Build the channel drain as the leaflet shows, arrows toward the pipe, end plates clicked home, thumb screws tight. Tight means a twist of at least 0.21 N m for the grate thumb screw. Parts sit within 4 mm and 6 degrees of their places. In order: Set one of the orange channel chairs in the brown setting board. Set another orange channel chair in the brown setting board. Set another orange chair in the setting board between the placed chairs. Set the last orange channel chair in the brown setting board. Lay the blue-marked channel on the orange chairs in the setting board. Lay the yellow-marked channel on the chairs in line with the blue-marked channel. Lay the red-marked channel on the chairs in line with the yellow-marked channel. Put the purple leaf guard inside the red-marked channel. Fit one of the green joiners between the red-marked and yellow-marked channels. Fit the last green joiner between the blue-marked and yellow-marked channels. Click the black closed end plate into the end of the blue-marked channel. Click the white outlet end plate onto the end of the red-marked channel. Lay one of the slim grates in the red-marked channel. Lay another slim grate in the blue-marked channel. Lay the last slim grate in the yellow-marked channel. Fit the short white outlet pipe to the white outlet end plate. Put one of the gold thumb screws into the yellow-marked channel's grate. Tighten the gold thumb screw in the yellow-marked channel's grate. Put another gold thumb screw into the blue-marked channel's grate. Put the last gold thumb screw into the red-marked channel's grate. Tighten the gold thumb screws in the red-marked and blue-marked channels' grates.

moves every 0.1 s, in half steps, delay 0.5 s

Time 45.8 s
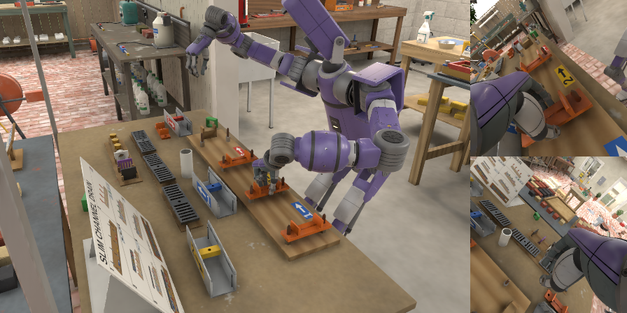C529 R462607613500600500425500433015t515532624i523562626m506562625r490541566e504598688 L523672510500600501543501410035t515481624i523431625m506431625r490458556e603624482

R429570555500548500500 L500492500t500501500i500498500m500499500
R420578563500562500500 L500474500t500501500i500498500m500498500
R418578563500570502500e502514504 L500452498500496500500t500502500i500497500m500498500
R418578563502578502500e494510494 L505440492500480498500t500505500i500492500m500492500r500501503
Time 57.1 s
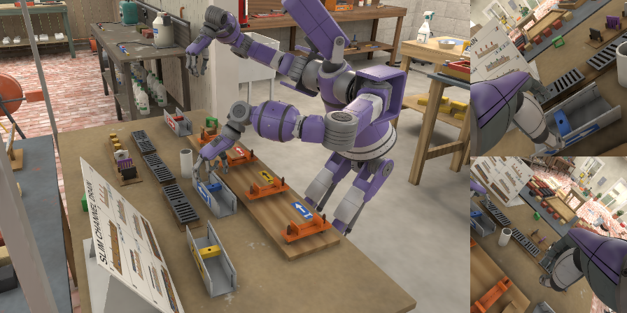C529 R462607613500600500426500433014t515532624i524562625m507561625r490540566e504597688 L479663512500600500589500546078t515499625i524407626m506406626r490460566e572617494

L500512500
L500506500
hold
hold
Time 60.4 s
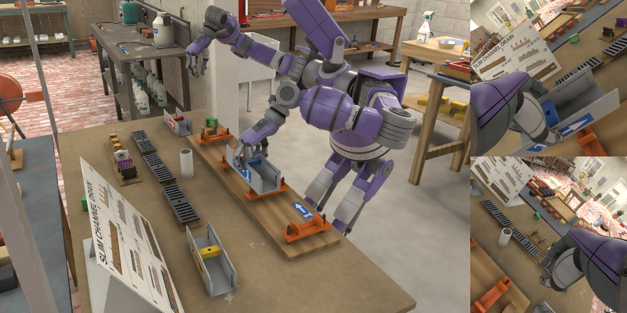C529 R461607613500600500426500433014t515532624i524562625m507561625r490540566e504598688 L517641493499600500589501545061t516491625i523416625m506416625r490457556e610607481

L506526498
hold
L500500500
hold
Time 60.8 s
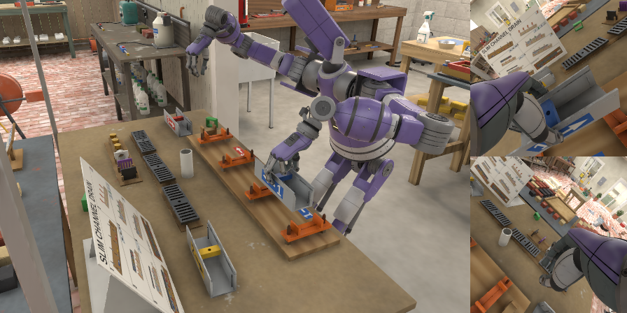C529 R462607613500600500426500433014t515532624i524562625m507561625r490540566e504598688 L535650484499600500590501544061t516492625i523416625m506416625r490457556e631611482

hold
L500504502500500498500
L502508502500502496500
L502514502
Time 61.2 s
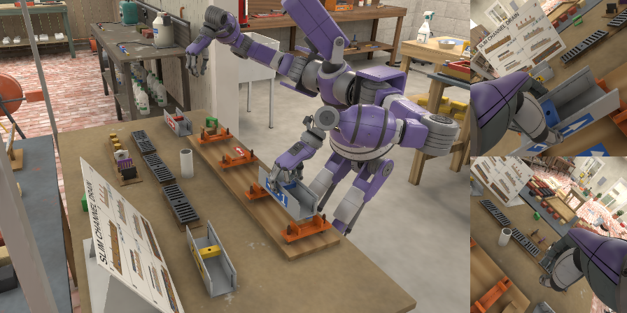C529 R462607613500600500426500433014t515532624i524562625m507561625r490540566e504598688 L536653484500600500590501544061t516491625i523416625m506416625r490457556e632612482

L500516500
L500520500
L500522500
L500524502
L500522500
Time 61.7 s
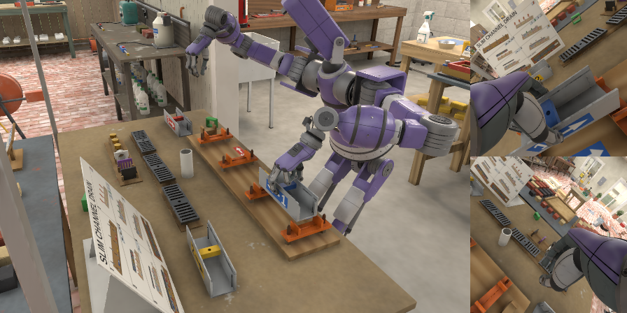C529 R461607613500600500426500433014t515532624i524562625m507561625r490540566e504598688 L536655484501600500590499543061t516491625i523416625m506416625r490457556e632613482

L500512500
L500502500
hold
hold
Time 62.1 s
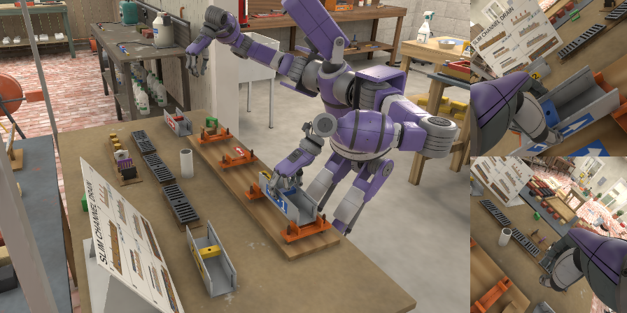C529 R461607613500600500426500433014t515532624i524562625m507561625r490540566e504598688 L536660484501600500590499543061t516491625i523416625m506416625r490457556e632614482

hold
L500500500t500485499i500507500m500508499
Lt500495500i500502500m500503500
L500498500t500501500i500499500m500499500
L500492500t500501500i500499500m500499500
L500476500t500501500i500498500m500498500
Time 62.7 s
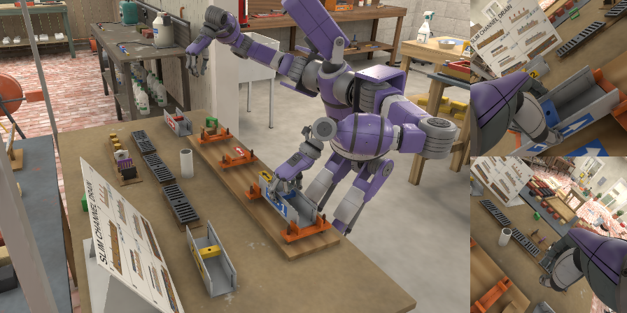C529 R462607613500600500426500433014t515532624i524562625m507561625r490540566e504598688 L536662484501600500590499544061t516492625i524416625m506416625r490457556e632614482

L500458496498500500500t500502500i500497500m500498500
L500442472496496498500t500505500i500494500m500494500r500501501
L498434442492492497500t500506500i500493500m500493500r500501505e488476497
Re504494504 L497450414490490495500t500504500r500501505
L497472396488490493500i500498500r500501505
L497492388488490493500r500501505
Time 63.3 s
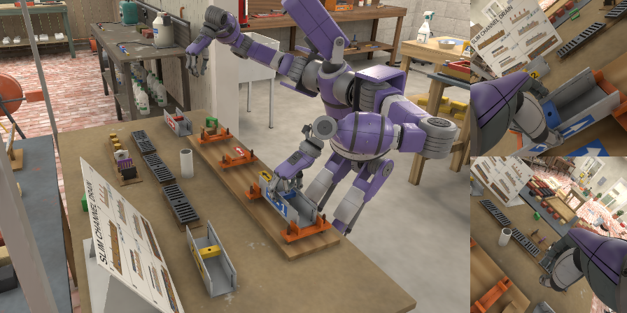C529 R461607613500600500426500433014t515532624i524562625m507561625r490540566e504598688 L536658484501600499590499544065t515494625i524414625m506414625r490457556e632613482

L497504384488490495500r500501504
L497512384490492495500r500501503
L499522388492492495500
L498526404492494497500
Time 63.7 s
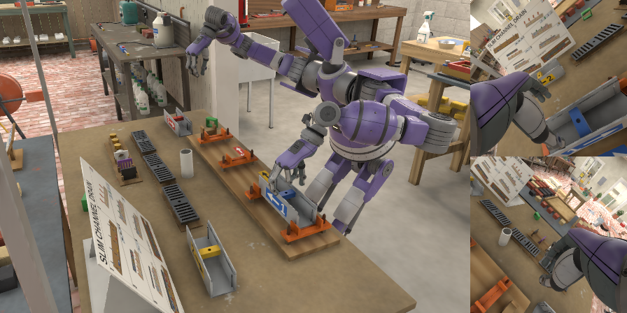C529 R461606613500600500426500433014t515532624i524562625m507561625r490540566e505597688 L536647469504600493587500549078t515500625i524407625m507407625r490458561e629609481

L499526424
L499518456496498500500
hold
hold
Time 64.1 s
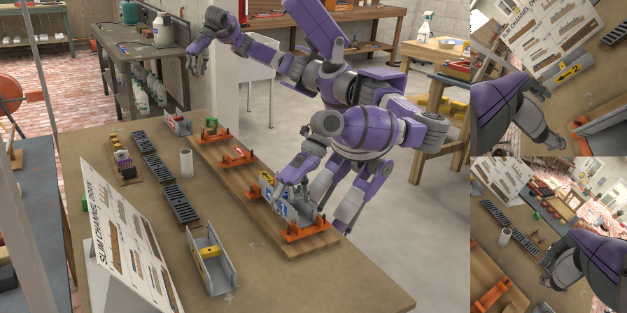C529 R462607613500600500426500433014t515532624i524562625m507561625r490540566e505597688 L535648444510599487584499554078t515500625i524407625m507407625r490460565e623610480

hold
hold
hold
B501500496
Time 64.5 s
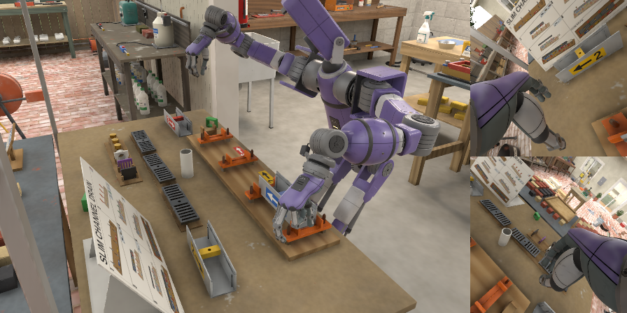C529 R462607613500600500426500433014t515532624i524562625m507561625r490540566e505597688 L535652431511598484583499556078t515500625i524407625m507407625r490460566e619611480

B503500482
B505500464
B508500448
B509500440
B509500439
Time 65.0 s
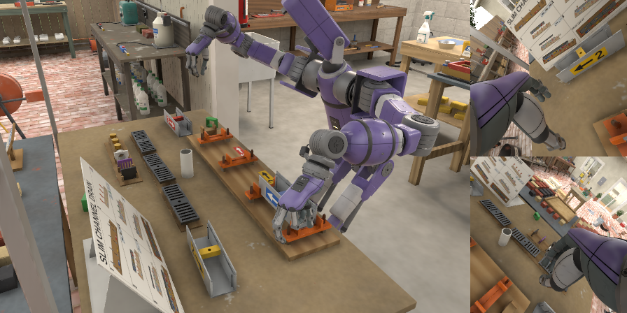C529 R462607613500600500426500433014t515532624i524562625m507561625r490540566e505597688 L535652431511598484583500556078t515500625i524407625m507407625r490460566e618611480

B508500447
B506500461
B503500478
hold
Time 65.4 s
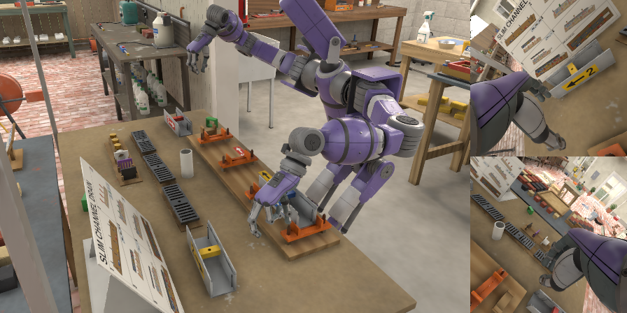C529 R461607629500600500418500442014t515532624i524562625m507561625r490540566e514597700 L513652439509598483589500546078t515500625i524407625m507407625r490460566e598611478

hold
hold
hold
hold
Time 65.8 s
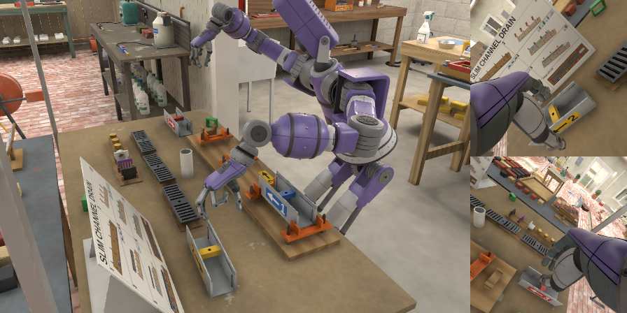C529 R462607648500600500411500455014t515532624i524562625m507561625r490540566e524597709 L486652453507598481594500533078t515500625i524407625m507407625r490460566e579611479

hold
L500500496
L495506478498498500500
L487516459496498498500
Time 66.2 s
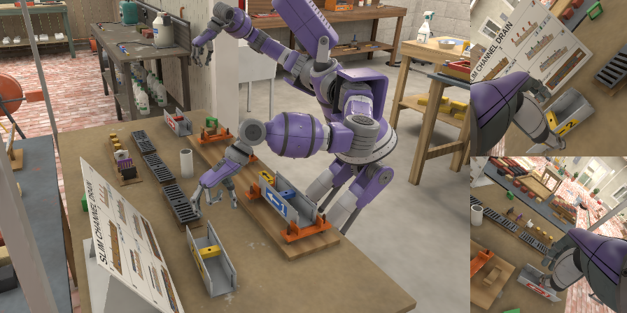C529 R463607648500600500411500455014t515532624i524562625m507561625r490540566e524597709 L486652453507598481594500533078t515500625i524407625m507407625r490460566e580611479

L480524435494496498500
L477530421492494497500
L482532443492494499500
L492532472
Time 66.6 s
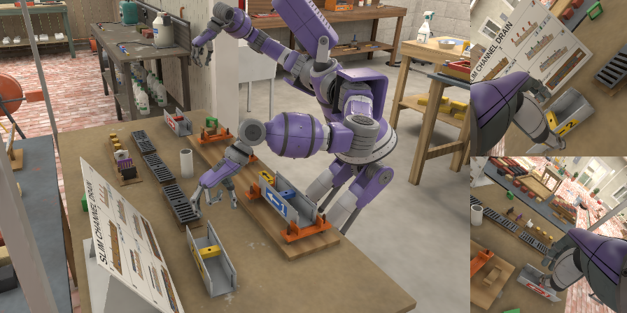C529 R463607648500600500411500455014t515532624i524562625m507561625r490540566e524597709 L486652452507598481594500533078t515500625i524407625m507407625r490460566e579612479

L497518492
L500506498
hold
hold
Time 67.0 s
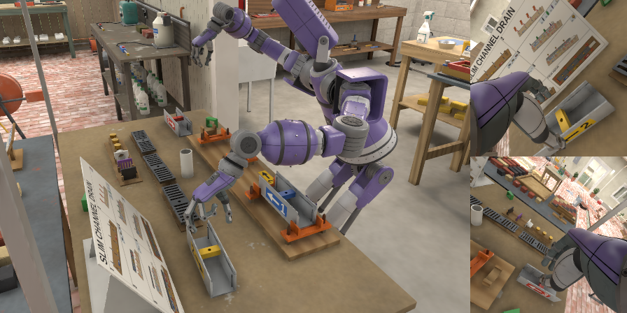C529 R462607648500600500411500455014t515532624i524562625m507561625r490540566e524597709 L482658438510597478593499537078t515500625i524407625m507407625r490460566e570614482

hold
hold
L502500500
hold
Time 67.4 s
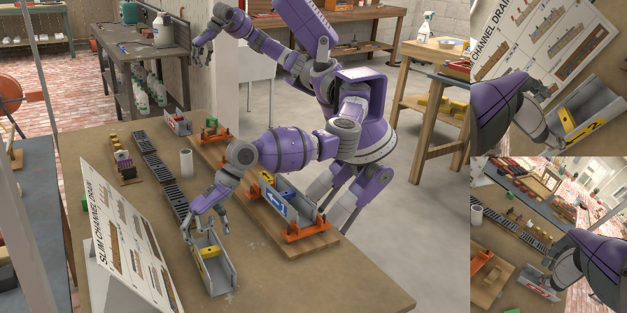C529 R463607648500600500411500455014t515532624i524562625m507561625r490540566e524597709 L482661437509597476593500537078t515500625i524407625m507407625r490460566e570615482

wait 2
L500518500500500498500
L500538500
L500548500
L500546500
L498538500
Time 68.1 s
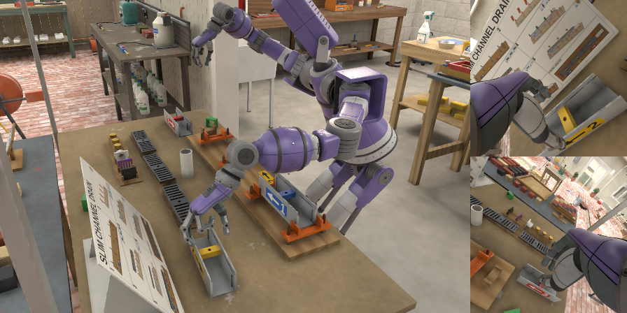C529 R463607648500600500411500455014t515532624i524562625m507561625r490540566e524597709 L482661437509597476593500537078t515500625i524407625m507407625r490460566e570615482

L498526500
L500520500
L502512500
hold
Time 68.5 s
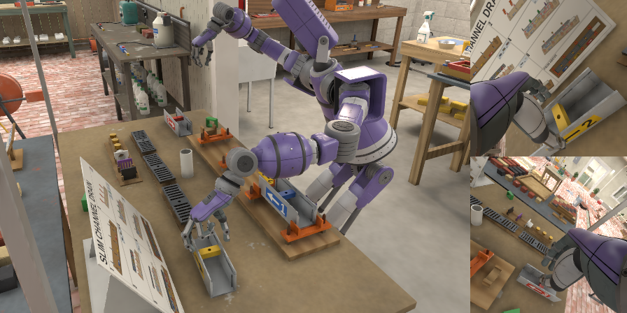C529 R462607648500600500411500455014t515532624i524562625m507561625r490540566e524597709 L482669436510597476593499537078t515500625i524407625m507407625r490460566e570618482

L500502500
hold
hold
Lt500499500i500503500m500503500
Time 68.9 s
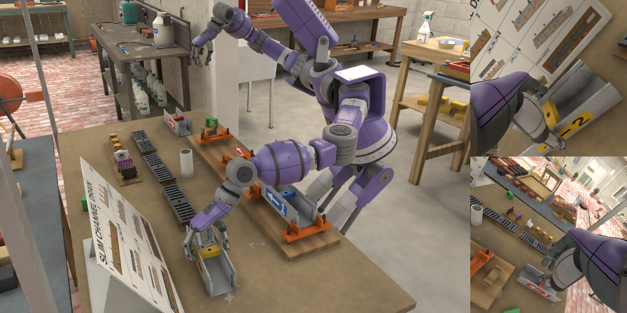C529 R462607648500600500411500455014t515532624i524562625m507561625r490540566e524597709 L482674436510597476593499537078t515500625i524407625m507407625r490460566e569620482

Lt500496500i500505500m500505500
Li500505500m500505500
Lt499496500i500505500m500505500
Lt499496500i500505500m500505500
Li500505500m500505500
Lt500497500i500505500m500505500
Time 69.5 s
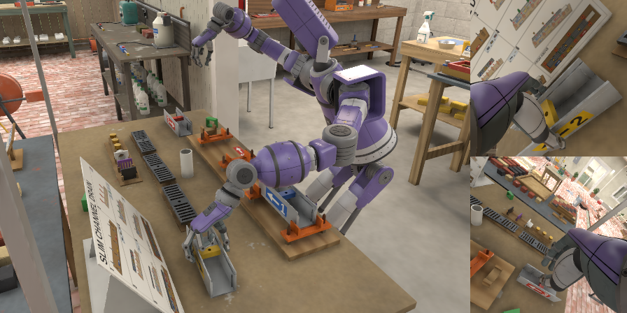C529 R463607648500600500411500455014t515532624i524562625m507561625r490540566e524597709 L482675436510597476593500537076t516499625i524408625m507408625r490460566e569620482

Lt501500500i500501500m500501500
Lt501492500i500503500m500503499r500500499
Lt501483499i499506500m500506499r500500497
L500496500t501478498i499509499m500509498
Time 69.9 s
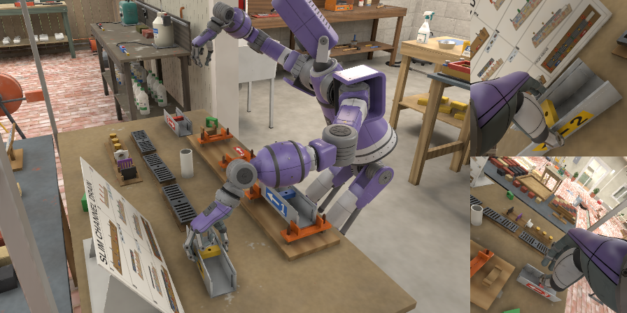C529 R463607648500600500411500455014t515532624i524562625m507561625r490540566e524597709 L482675436510597476593500537065t515495625i524414625m506414625r490460566e569620482

L500478500500502500500t501480499r500500497e504484498
L500452504500508500500t500479498i499512499m499512498r500500497
L507422520500526500500
L515406541500548500500r500500497
L524408563500566500500r500499497
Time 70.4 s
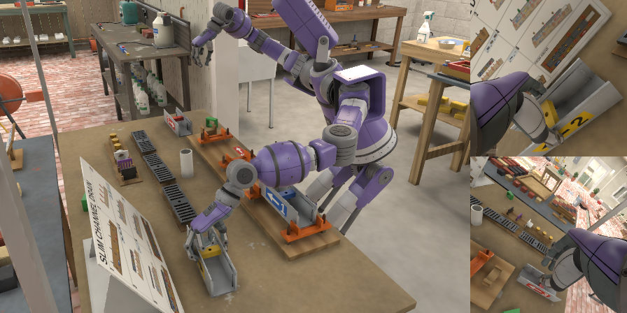C529 R463607648500600500411500455014t515532624i524562625m507561625r490540566e524597709 L482675436510597476593499537061t515492625i524416625m507416625r490460563e569620482

L529422582500578500500
L532438590502582500500
L532450594502584500500m500511498r500499498
L532462598502584500500e524490496
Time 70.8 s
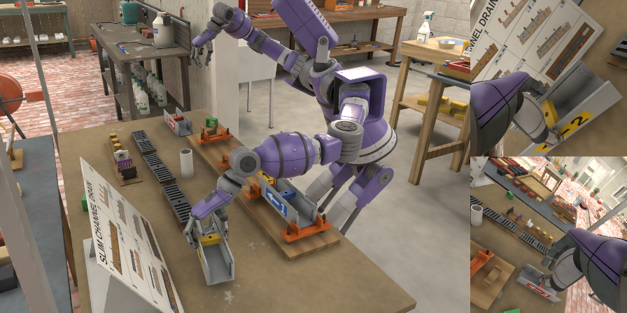C529 R462607648500600500411500455014t515532624i524562625m507561625r490540566e524597709 L483661441506596474598499519061t515492625i523417625m506417625r490460560e575615480

L534468600502584498500
L534472600502584498500t500479498r500499499
L535478602502586500500
L533484602502586500500
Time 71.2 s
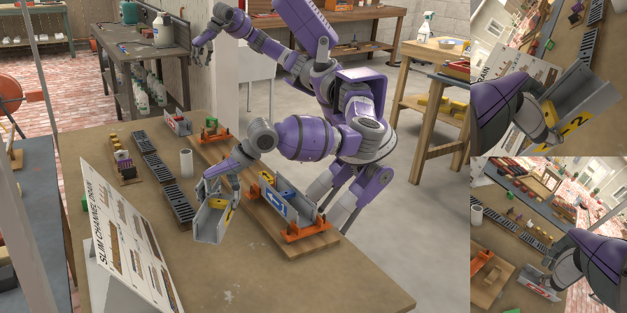C529 R463607648500600500411500455014t515532624i524562625m507561625r490540566e524597709 L489647459490596475592499460061t515492625i523417625m506417625r490459557e585613478

L532486600500586498500
L532490598500584498500e466498508
L532494600502584498500e459498511
L530498600502586498500e451500513
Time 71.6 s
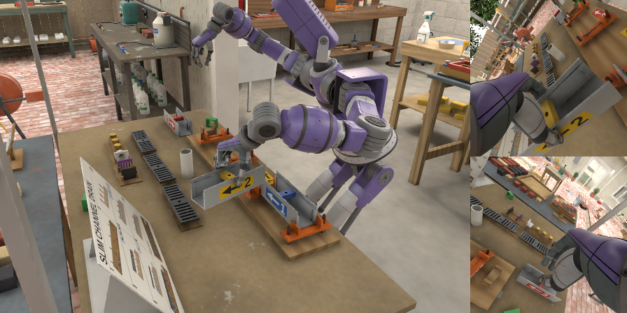C529 R463607648500600500411500455014t515532624i524562625m507561625r490540566e524597709 L496641481478596486551499414061t515492625i523417625m506417625r490457556e586612478

L530502598502586498500e445500516
L528502594500584498500
L528504590500584498500
L523514581500580498500
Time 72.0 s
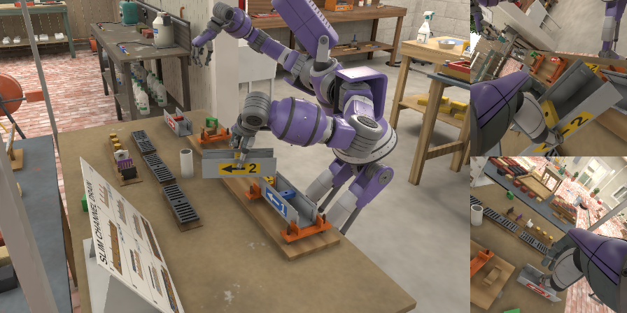C529 R463606648500600500411500455014t515532624i524562625m507561625r490540566e524596709 L502638503473596501492499400061t515492625i523417625m506417625r490457556e579611479

L518520567502570500500
L511520539502548500500e463498520
L507518520500528498500e481488511
L502510504500512500500e492490505
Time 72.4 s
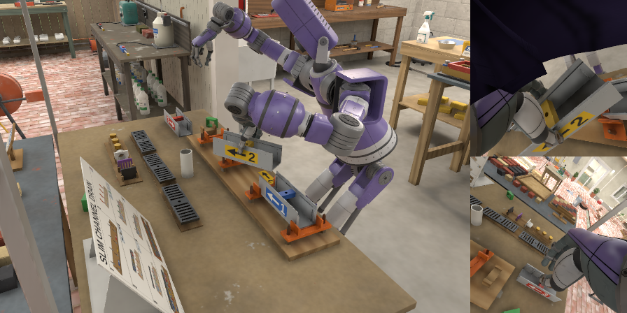C529 R463607648500600500411500455014t515532624i524562625m507561625r490540566e524597709 L509639523480597516434499425061t515492625i523417625m506417625r490457556e566612483

Le500498500
hold
hold
L500506504500498498500t499479498
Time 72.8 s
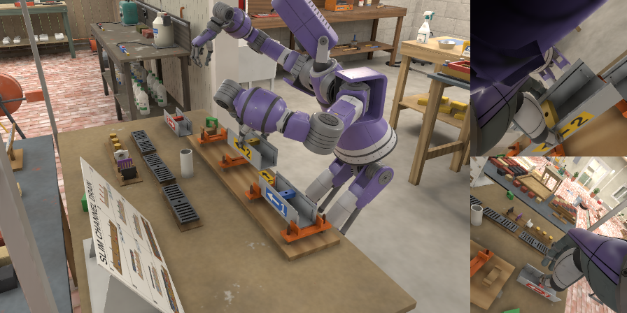C529 R462607648500600500411500455014t515532624i524562625m507561625r490540566e524597709 L512644534488597523411499455061t515492625i523417625m506417625r490457556e558612487

L503512508498498498500
L502518506
L500522502
L500528500
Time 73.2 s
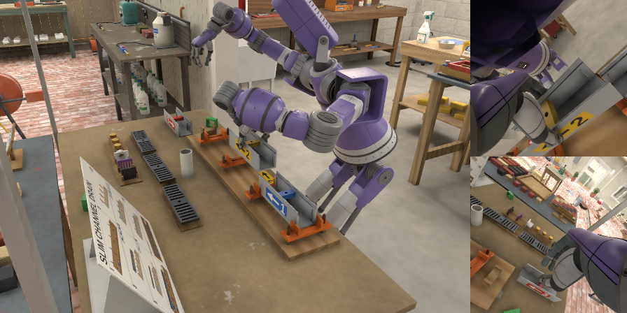C529 R462607648500600500411500455014t515532624i524562625m507561625r490540566e524597709 L512644534488596523410499456061t515492625i523417625m506417625r490457556e558612487

L500532500
L500534498
L502532498
L502528498
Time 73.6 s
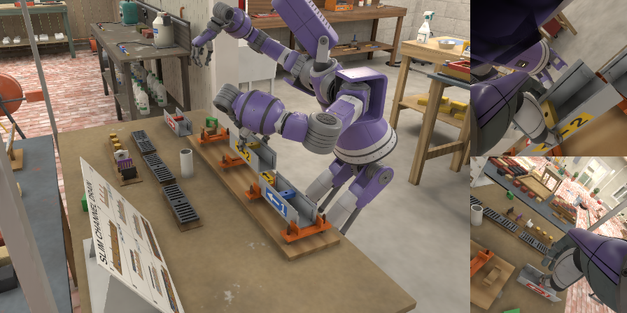C529 R462607648500600500411500455014t515532624i524562625m507561625r490540566e524597709 L512648535489597522410500456061t514492624i523417625m506417625r490457556e558614487

L502528496e506506498
L502526496e504502498
L502522496
L502512498t502479498
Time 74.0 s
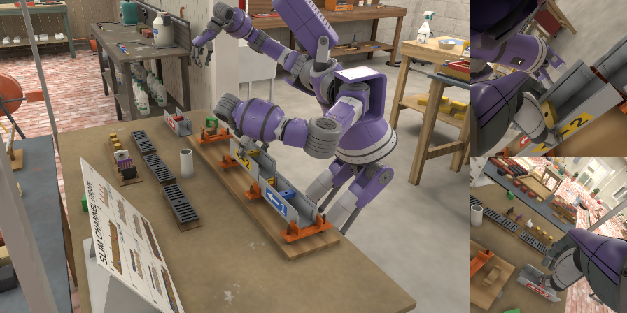C529 R462607648500600500411500455014t515532624i524562625m507561625r490540566e524597709 L512656534489597522410500456061t514492624i523417625m506417625r490457556e559618487

hold
L500500500
hold
hold
